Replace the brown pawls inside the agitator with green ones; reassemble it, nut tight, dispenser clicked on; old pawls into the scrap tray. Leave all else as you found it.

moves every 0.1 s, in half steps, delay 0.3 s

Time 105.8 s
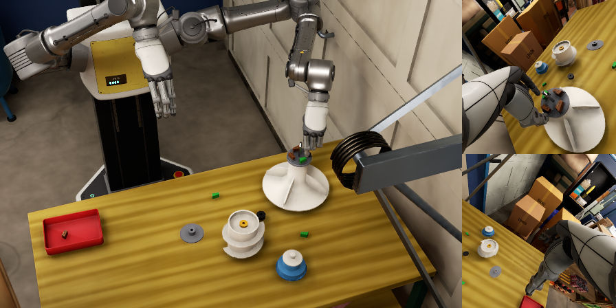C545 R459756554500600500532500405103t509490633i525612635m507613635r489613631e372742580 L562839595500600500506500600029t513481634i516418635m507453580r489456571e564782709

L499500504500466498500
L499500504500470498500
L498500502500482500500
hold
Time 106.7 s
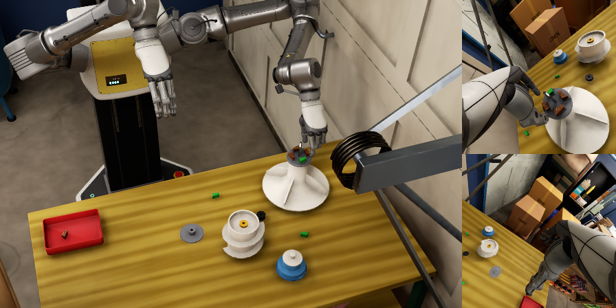C545 R459756554500600500532500405103t509490633i525612635m507613635r489613631e372742580 L562840596500600500472500596029t513481634i516418635m507453580r489456571e564783710

L495518503t501496500i500505500
L496516501t501496500i500505500
L498512502i500505500
Lt501496500i500505500
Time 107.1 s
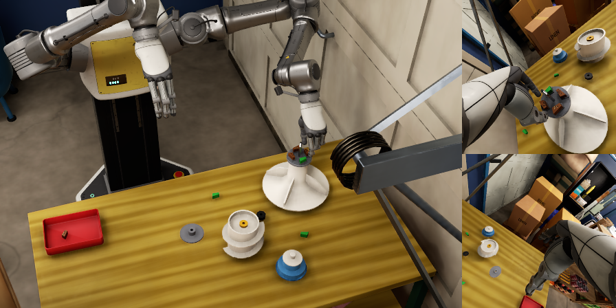C545 R459756554500600500532500405103t509490633i525612635m507613635r489613631e372742580 L562843597500600501472499596022t514476634i516423635m507453580r489456571e564783709

L498500502t501496500i500505500
Lt501496500i500505500
Lt501496500i500505500
Lt500496500i500505500
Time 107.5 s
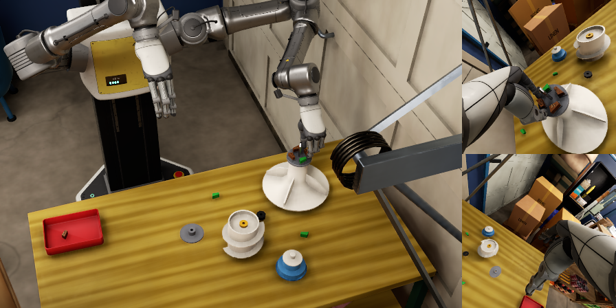C545 R459756554500600500532500405103t509490633i525612635m507613635r489613631e372742580 L562845597500600501472499596014t515471634i517429635m507453580r489456571e564784709

Lt501496500i500500499
Lt500500499i500503499
Lt500496499i501507498r500500499
Lt501492498i502512498m500500497r500500497
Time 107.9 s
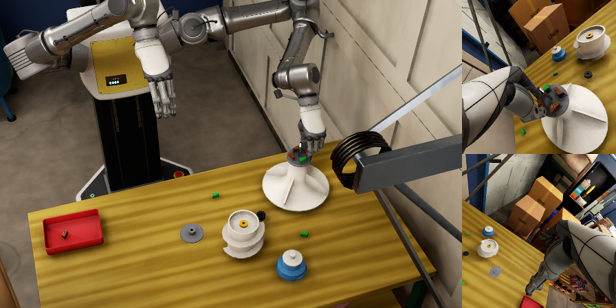C545 R459756554500600500532500405103t509490633i525612635m507613635r489613631e372742580 L562845596500600501472499596009t516467634i516432636m507452580r489456571e564784709

Lt501489497i502513496
Lt501490497m500500497r500500497
Lt501489497i502513496m500500497r500500497
Lt501489497m500500497r500500497
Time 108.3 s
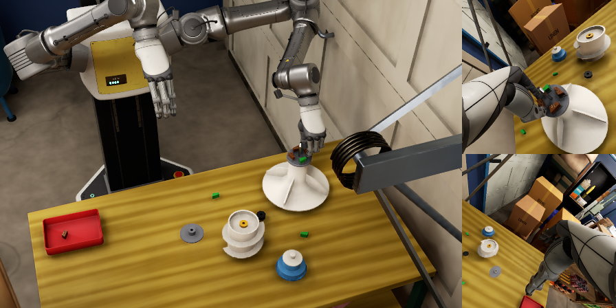C545 R459756554500600500532500405103t509490633i525612635m507613635r489613631e372742580 L562845596500600501472499596008t516467634i517433636m507452578r489456569e564784709

Lt501489497m500500497r500500497
Lt501490497m500500497r500499497
Lt501490497m500500497r500499497
Lt501490497m500500497r500499497
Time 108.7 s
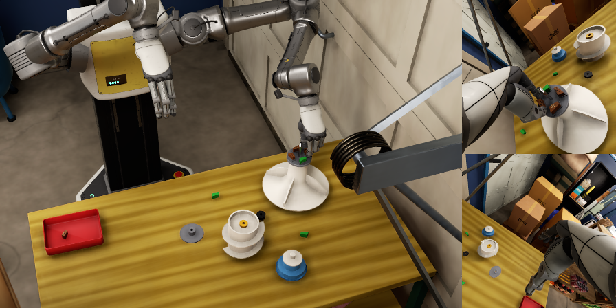C545 R459756554500600500532500405103t509490633i525612635m507613635r489613631e372742580 L562845596500600501472499596007t516466634i517433636m507452574r489456565e564784709

L497496504t501490497m500500497r500499498
L497484504t501490497m500500497r500499498
L498470502t501490497m500499497r500499499
L496454501t501490498r500499499
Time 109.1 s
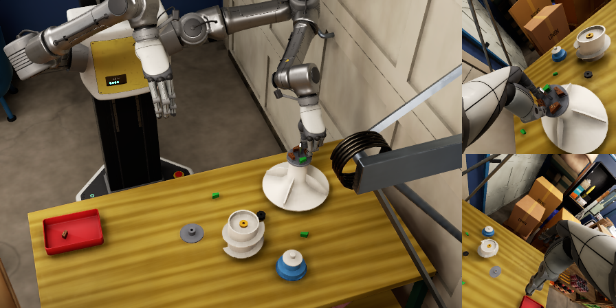C545 R459756554500600500532500405103t509490633i525612635m507613635r489613631e372742580 L562845596500600501472499596007t516466634i517433636m507452570r489455561e564784709

L498444502
L498434502
L492430500t501488497i501511497e497480495
L463448493500504500500
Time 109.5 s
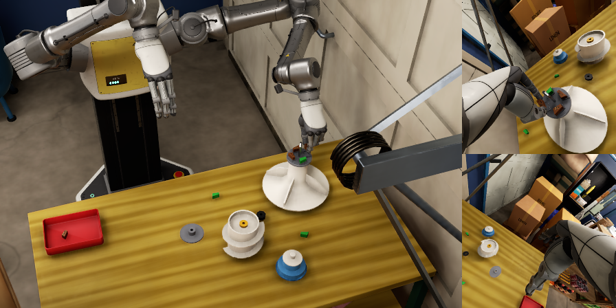C545 R459755554500600500532500405103t509490633i525612635m507613635r489613631e372742580 L562837597500600501472499596008t516467634i517434636m507451567r489454560e564782710

L428472482500508500500
L403494473500510500500
L392504471500512500500
L387510472500512500500
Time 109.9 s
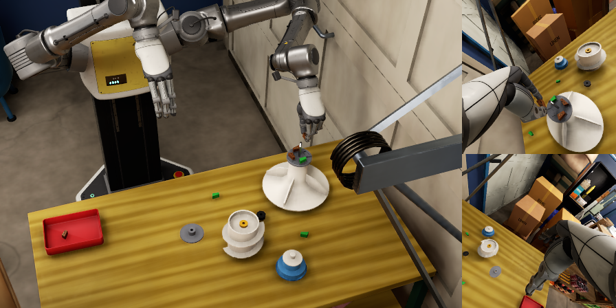C545 R459755554500600500532500405103t509490633i525612635m507613635r489613631e372742580 L555827595500600500474500597008t516467634i517434636m507451567r489454560e564780708

L387512472500514500500
L387514472500514500500e504538419
L390516470500514500500
L390518470500514500500
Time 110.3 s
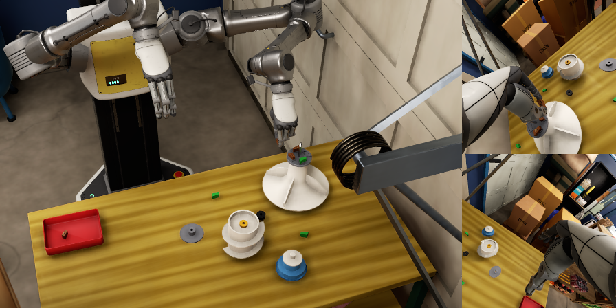C545 R459756554500600500532500405103t509490633i525612635m507613635r489613631e372742580 L533829589500600500482500598008t516467634i517434636m507451567r489454560e566787695

L389522472500514502500
L389522472500514502500
L391522473500514500500
L390520470498512500500
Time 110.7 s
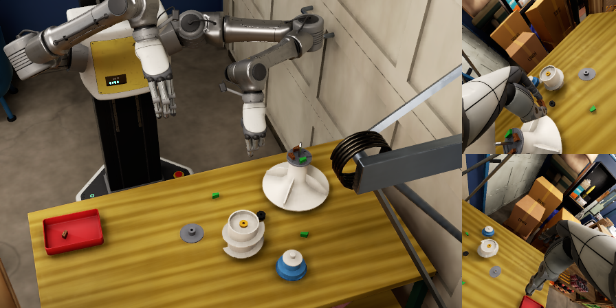C545 R459756554500600500532500405103t509490633i525612635m507613635r489613631e372742580 L511833583500600500492500600008t516467634i517434636m507451567r489454560e565795677

L389522472498512500500e460534401
L389524472498514502500
L391524473500514502500
L391526473500514500500
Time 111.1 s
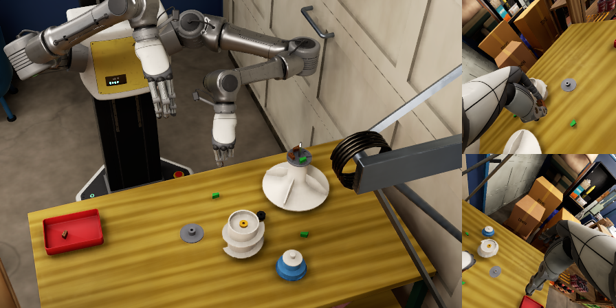C545 R459756554500600500532500405103t509490633i525612635m507613635r489613631e372742580 L489838577500600500501500600008t516467634i517434636m507451567r489454560e558803656

L393526473500512500500
L391528473500512500500
L391528473498514500500
L391526473498514500500e426522428
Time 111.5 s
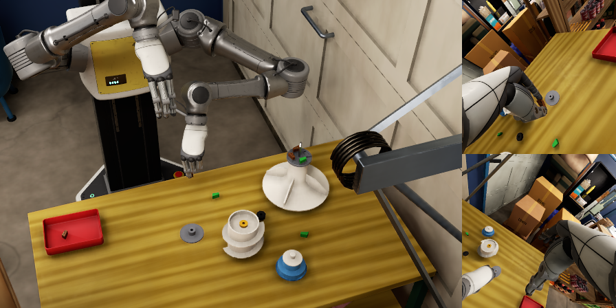C545 R459756554500600500532500405103t509490633i525612635m507613635r489613631e372742580 L469842571500600500510500600008t516467634i517434636m507451567r489454560e550808642

L393528473498514502500e427520437
L393530473498514502500
L395532473498512502500
L395532473500512500500
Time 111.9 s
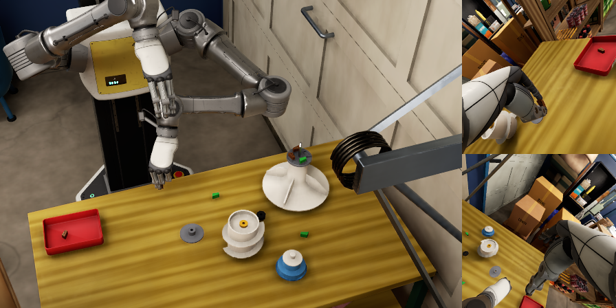C545 R459756554500600500532500405103t509490633i525612635m507613635r489613631e372742580 L444849565501600500520500598008t516467634i517434636m507451567r489454560e531814622

L396532471500514502500
L397534474498514502500
L397536474498512502500e417518467
L397538474498512502500
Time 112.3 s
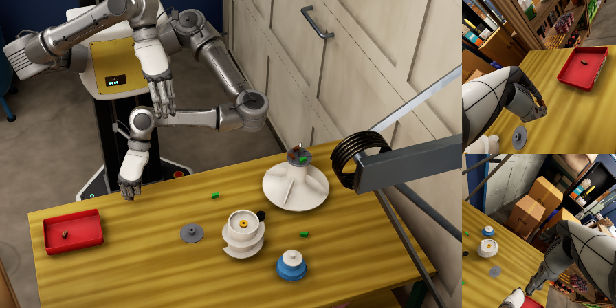C545 R459756553500600500532500405103t509490633i525612635m507613635r489613631e372742580 L425855560501600501528499596008t516467634i517434636m507451567r489454560e518818614

L401538472498512502500
L413540477498512502500
L425538479498510502500
L444534485498510502500
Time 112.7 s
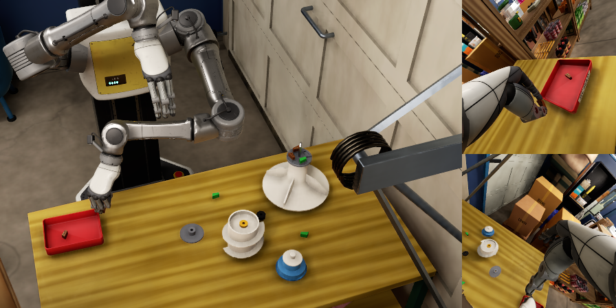C545 R459756553500600500532500405103t509490633i525612635m507613635r489613631e372742580 L404863554501600500536499593008t516467634i517434636m507451567r489454560e500821607

L463526489500508502500
L485514495
hold
L504498503498500502500
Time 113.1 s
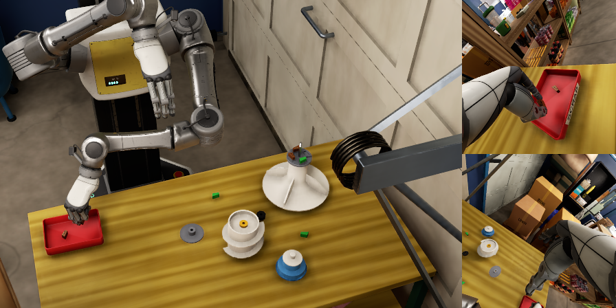C545 R458756553500600500532500405103t509490633i525612635m507613635r489613631e372742580 L389871550501600500544500590008t516467634i517434636m507451567r489454560e483826604

hold
hold
hold
hold
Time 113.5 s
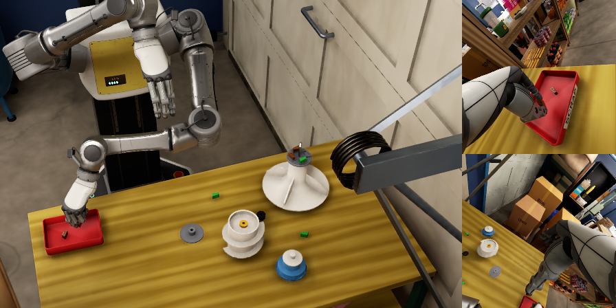C545 R459756553500600500532500405103t509490633i525612635m507613635r489613631e372742580 L388872549500600499544501590008t516467634i517434636m507451567r489454560e483826604

L502498500
L504496501
hold
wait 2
L500508502
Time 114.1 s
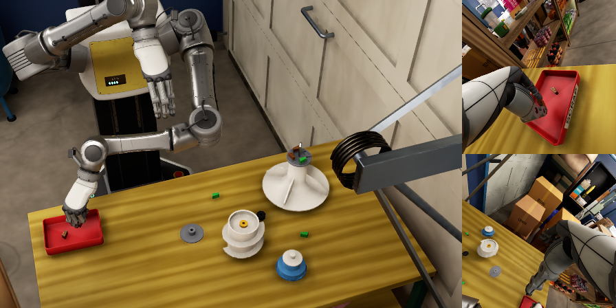C545 R459756553500600500532500405103t509490633i525612635m507613635r489613631e372742580 L389872549500600499544501590008t516467634i517434636m507451567r489454560e483826604

L502520502e502508502
L502532502e499514504
L502536500e499520506
L500534502e498522508
L502526502
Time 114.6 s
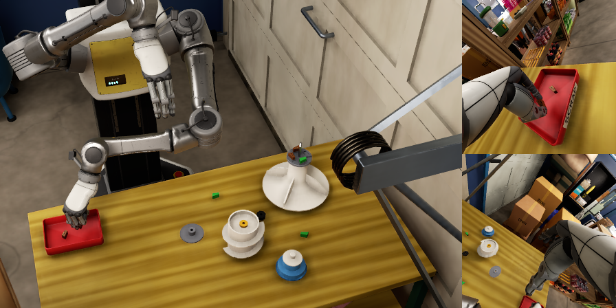C545 R459756553500600500532500405103t509490633i525612635m507613635r489613631e372742580 L389876549500600499544501590008t516467634i517434636m507451567r489454560e483828605

L502514502
hold
hold
Lt501492498i502509497
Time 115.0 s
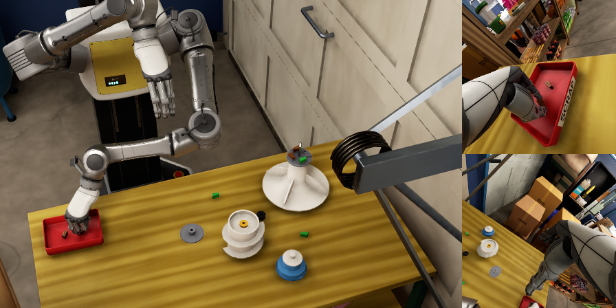C545 R459756553500600500532500405103t509490633i525612635m507613635r489613631e372742580 L389881549500600499544500590008t516467634i517434636m507451567r489454560e483831606

L502498502500498502500t500497499i500503499
Lt500501500i500499500
L502498502500500500500
Lt500501500i500499500
Lt500501500
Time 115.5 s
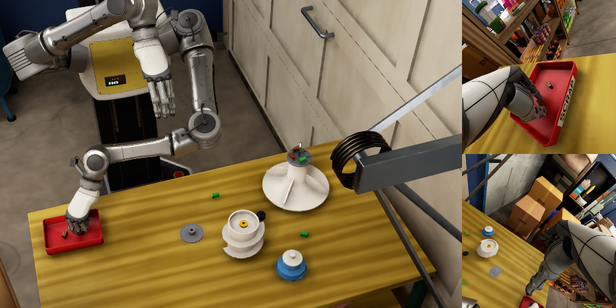C545 R459756553500600500532500405103t509490633i525612635m507613635r489613631e372742580 L389882549500600499544501590009t516467634i517433636m507451567r489454560e483831606

L500488502t499503500i499497500
L500478502t499506500i500493500m500502503r500501503
L502464502t499509500i500491500m500501505r500501506
L504454503t498510500i500490500m499501508r500501507
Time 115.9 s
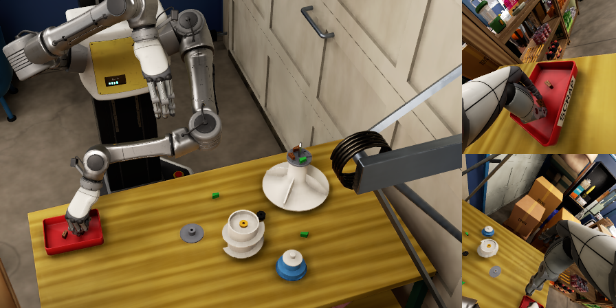C545 R459756553500600500532500405103t509490633i525612635m507613635r489613631e372742580 L389882549500600500544501590011t515469634i516431636m507451567r489454560e483831606

L517436507498496500500i500493500m499501508r500501506
L535424511500490500500t500503500m500500506r500501505e532460494
L560420518500488500500m500500504r500501504e551456498
L581424524500486500500r500501502e568460505
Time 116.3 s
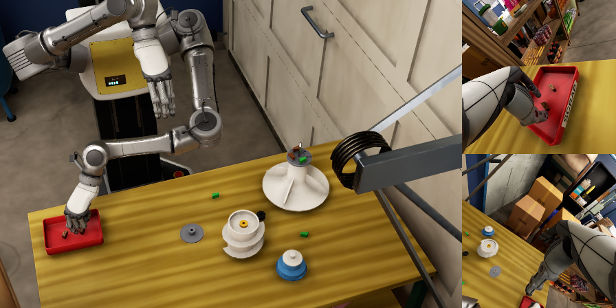C545 R459756553500600500532500405103t509490633i525612635m507613635r489613631e372742580 L389874549499600499544501590026t514479634i516421636m507453574r489455567e485827604

L595432527500484500500
L601440528502484500500m500500501
L602446528502484498500
L604450529502484498500
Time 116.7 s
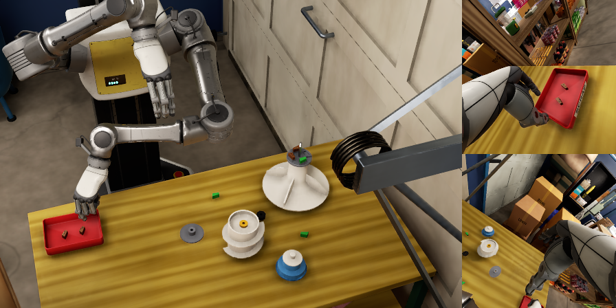C545 R459756553500600500532500405103t509490633i525612635m507613635r489613631e372742580 L402859553499600498535502593029t513481634i516418636m507453579r489456571e498819606

L606454531502484498500
L608458531502484498500e587472544
L608460529502484498500
L608462529500484498500
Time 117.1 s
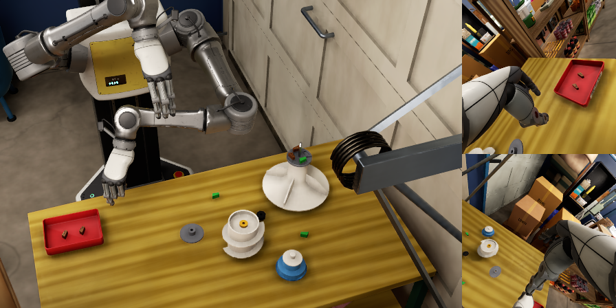C545 R459756553500600500532500405103t509490633i525612635m507613635r489613631e372742580 L420849557499600498526502597029t513480634i516418636m507453580r489456571e511816610

L610464532502484498500
L610466532502484498500
L610468530502484498500
L610472530502484498500
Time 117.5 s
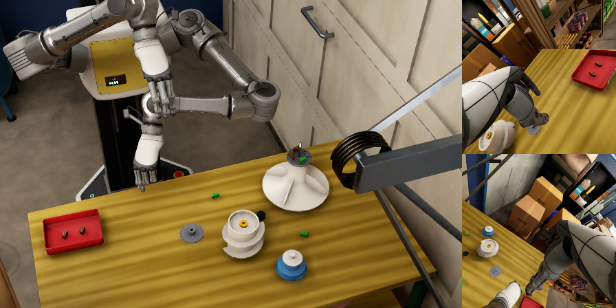C545 R459756554500600500532500405103t509490633i525612635m507613635r489613631e372742580 L442841563499600498515502599029t513480634i516418636m507453580r489456571e528811620

L610472530500484500500e568472581
L612474532500484500500
L610474532500484498500
L610478532502484498500
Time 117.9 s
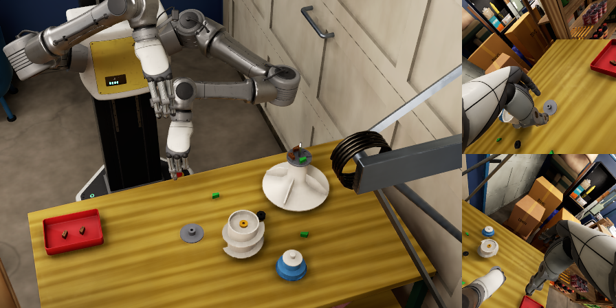C545 R459756554500600500532500405103t509490633i525612635m507613635r489613631e372742580 L468834569500600499503501600029t513480634i516418636m507453580r489456571e547805638

L610480530502484498500
L610482530502484500500
L610482530500482500500
L608484529500484498500
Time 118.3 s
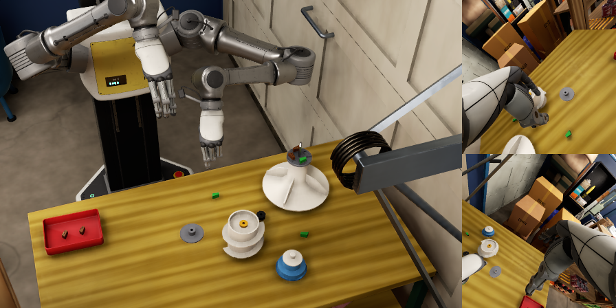C545 R459756554500600500532500405103t509490633i525612635m507613635r489613631e372743580 L491829576500600499491501600029t513480634i516418636m507453580r489456571e559800658

L608486531500484498500e519468589
L610490532500484498500
L610492530500484500500
L610494530500484500500
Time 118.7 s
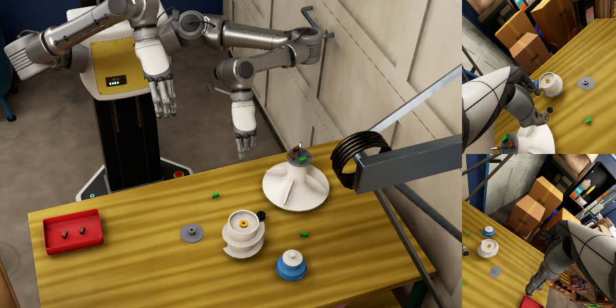C545 R459756554500600500532500405103t509490633i525612635m507613635r489613631e372743580 L514826581500600500480500598029t513480634i516418636m507453580r489456571e565795677

L612496530500484500500
L612500532500484498500
L610504532500484498500
L608506531500484498500
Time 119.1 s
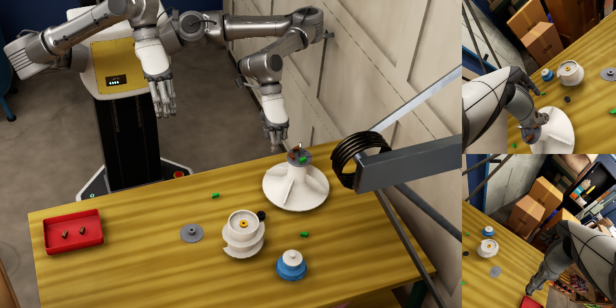C545 R459756554500600500532500405103t509490633i525612635m507613635r489613631e372742580 L538825587499600500469500595029t513480634i516418636m507453580r489456571e566788695

L608512529500484498500
L608518529500482498500
L608524529500482500500
L604530531498484500500
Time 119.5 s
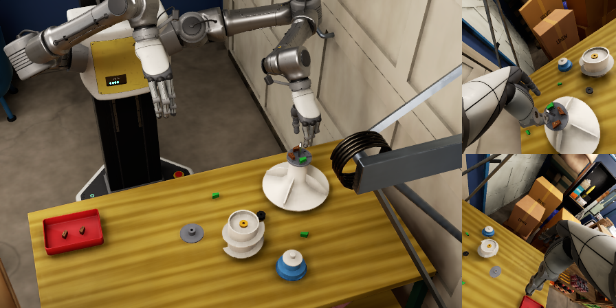C545 R459756554500600500532500405103t509490633i525612635m507613635r489613631e372742580 L558826593499600500460500592029t513480634i516418636m507453580r489456571e565784704

L602538530498484498500
L599548528500484498500e502508502
L591560526500484498500
L581570522500484498500
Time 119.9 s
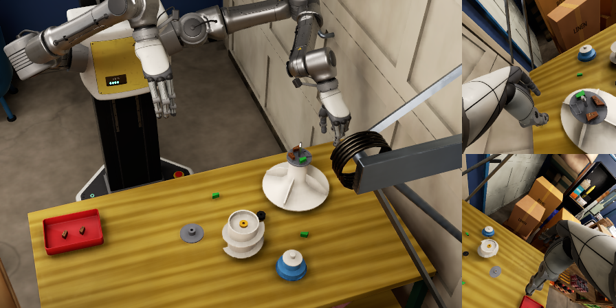C545 R459756554500600500532500405103t509490633i525612635m507613635r489613631e372743580 L581831598499600500450499586029t513480634i516418636m507453580r489456571e564782710

L566586519500484498500
L550596514498486498500
L531600510498488498500
L515594505500490498500
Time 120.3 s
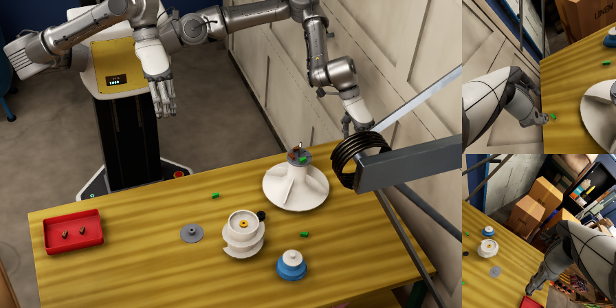C545 R459756554500600500532500405103t509490633i525612635m507613635r489613631e372742579 L602846604499600500439499579029t513480634i516418636m507453580r489456571e565787710

L502580500
L498562500
L496548501
L496540501
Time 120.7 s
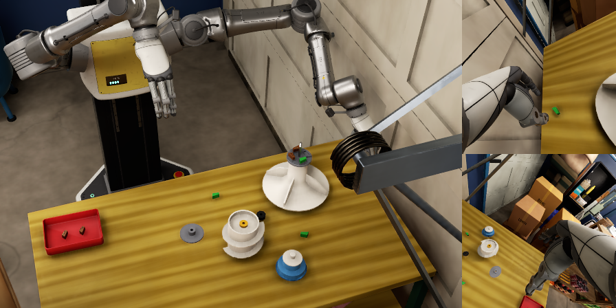C545 R459756554500600500532500405103t509490633i525612635m507613635r489613631e372742579 L609865606500600500433499574029t513480634i516418636m507453580r489456571e566796708

L496532501
L496524501
L498512502
L498502500
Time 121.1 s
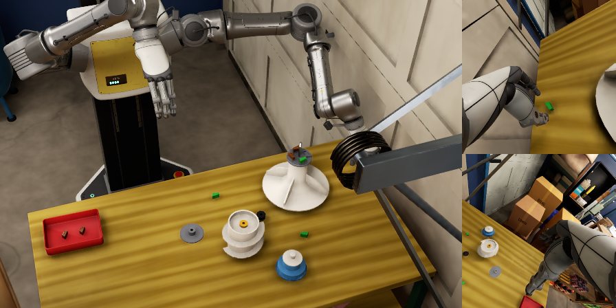C545 R459756554500600500532500405103t509490633i525612635m507613635r489613631e372742579 L609876605500600500433500574029t513480634i516418636m507453580r489456571e566801707

hold
hold
L498496502
hold
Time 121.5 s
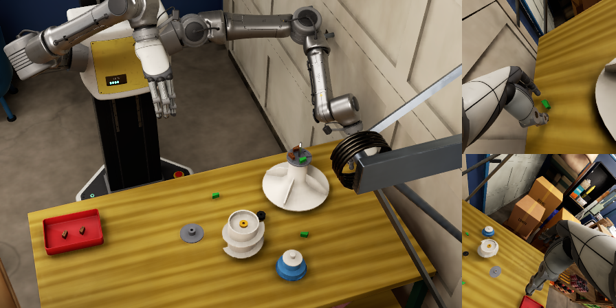C545 R459756554500600500532500405103t509490633i525612635m507613635r489613631e372742579 L609879605500600500433500574029t513480634i516418636m507453580r489456571e566803707

L496496501
hold
L496494501
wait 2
L498498502
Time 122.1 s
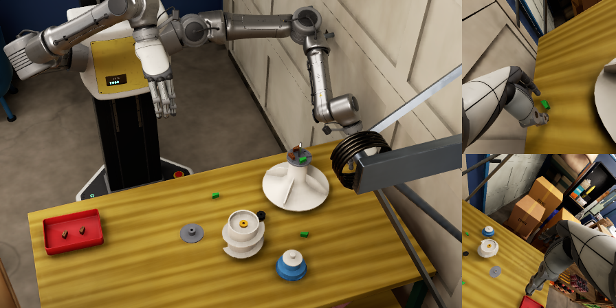C545 R459756554500600500532500405103t509490633i525612635m507613635r489613631e372742580 L609879605500600500433500574029t513480634i516418636m507453580r489456571e566803707

L498500500t501496500i500505499
L496504497498504500500t501495500i500507499
L494510497498506500500t501495500
L496514499t501496500i500504500
L498514502t501496500i500504500
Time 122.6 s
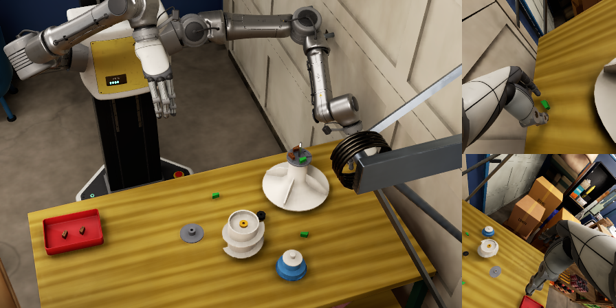C545 R459756554500600500532500405103t509490633i525612635m507613635r489613631e372742580 L608879605500600500433500574025t514479634i516421635m507453580r489456571e566803707

L498512502t501496500i500504500
L498508502t501496500i500504500
Lt501496500i500504500
Lt501496500i500504500
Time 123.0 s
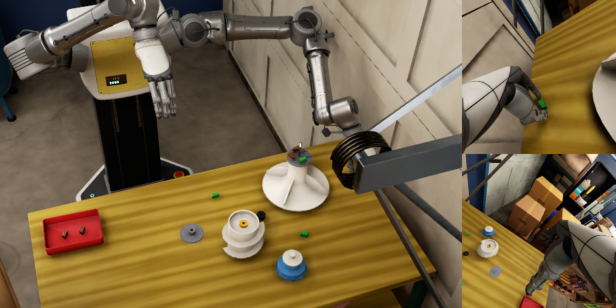C545 R459756554500600500532500405103t509490633i525612635m507613635r489613631e372742580 L608882605500600499435500576016t515473634i517427635m507453580r489456571e566805706

Lt501496500i500504500
Lt501496500i500504500
Lt500499500i500502500
Lt500497499i500504499
